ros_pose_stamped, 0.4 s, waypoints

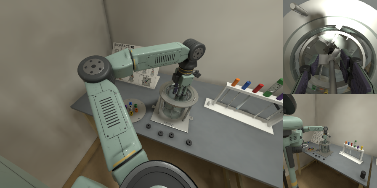R 687 0 940, -1 1 -100, -85 -52 1, 45. Base. Head 22 45. Camera 232 30 1351, 66 26 -70, 37 -93 0
pose: {position: {x: 0.6871, y: 0.0001, z: 0.9403}, orientation: {x: 0.872, y: -0.489, z: -0.006, w: 0.000}}
gripper: {position: 0.0454}
base: {forward: 0.0000, left: 0.0000, turn_left: 0.000}
head: {pan: 0.378, tilt: 0.778}

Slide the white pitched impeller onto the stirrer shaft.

pose: {position: {x: 0.6871, y: -0.0002, z: 0.9413}, orientation: {x: 0.872, y: -0.489, z: -0.007, w: 0.000}}
gripper: {position: 0.0556}
base: {forward: -0.0001, left: -0.0001, turn_left: 0.000}
